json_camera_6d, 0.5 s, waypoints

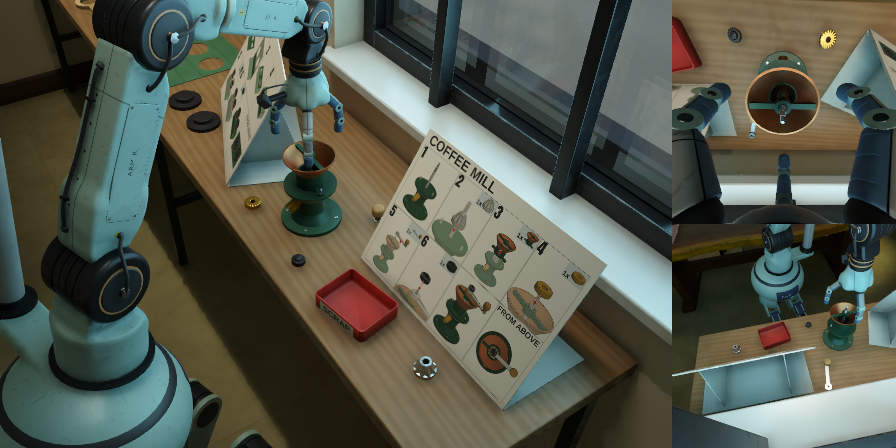R -56 -170 1345, 0 74 68, -6 -68 73, 127, tips 0 -72 147, 62 36 147, -62 36 147. Camera 988, -1 -74 -67
{"arm": {"position": [-0.056, -0.170, 1.345], "rotation": [-0.998, 0.036, -0.045, -0.058, -0.676, 0.734], "gripper": 0.127, "thumb": [0.000, -0.072, 0.147], "index": [0.062, 0.036, 0.147], "middle": [-0.062, 0.036, 0.147]}}

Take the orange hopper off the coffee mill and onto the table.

{"arm": {"position": [-0.054, -0.128, 1.381], "rotation": [-0.998, 0.042, -0.040, -0.058, -0.670, 0.741], "gripper": 0.128, "thumb": [0.000, -0.072, 0.147], "index": [0.062, 0.036, 0.146], "middle": [-0.062, 0.036, 0.147]}}
